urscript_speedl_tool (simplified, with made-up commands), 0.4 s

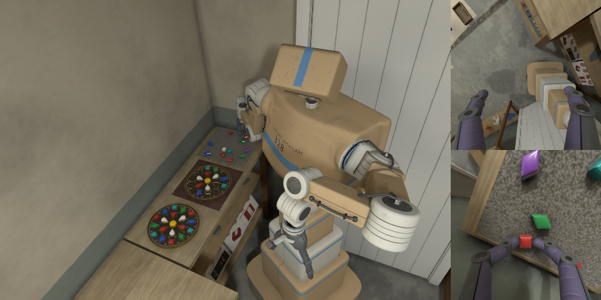R -20 1214 1487, 0 100 0, -100 0 1, 23, tips 0 -20 146, 0 20 146. L 95 891 509, 0 100 0, -53 0 85, 126, tips 0 75 146, 0 -74 147. Base. Camera 2001, -8 66 75, 99 12 0

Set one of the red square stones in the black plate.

right: speedl(in_tool([0.001, 0.001, 0.001, 0.00, 0.00, 0.00]), a=5)
right: rq_move(253)
right: set_thumb([0.000, 0.025, -0.010])
right: set_index([0.000, -0.036, -0.014])
left: speedl(in_tool([0.000, 0.000, 0.000, 0.00, 0.00, 0.00]), a=5)
left: rq_move(0)
left: set_thumb([0.000, 0.000, 0.000])
left: set_index([0.000, 0.000, 0.000])
set_base([0.000, 0.000, 0.000])
